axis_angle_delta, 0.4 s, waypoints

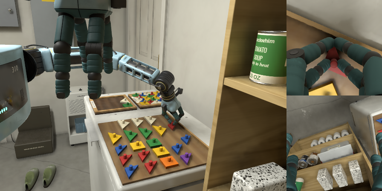R 406 -267 398, 0 0 -100, 0 100 0, 112, tips 19 -66 131, 19 66 131, -19 66 131, -19 -66 131. L 658 328 47, 31 29 -91, 67 -74 0, 0, tips 19 6 130, 19 -7 130, -19 -12 131, -19 12 131. Base. Camera 474 -575 473, 4 95 -32, 100 -3 2

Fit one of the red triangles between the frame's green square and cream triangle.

right position: 0.0 0.0 0.0; rotation: -0.01 -1.00 0.00 0.1
left position: 0.0 0.0 2.7; thumb: 0.0 -0.2 -0.1; index: 0.0 0.3 -0.2; middle: 0.0 0.6 -0.2; ring: 0.0 -0.6 -0.2
base: 0.0 0.0 0.0
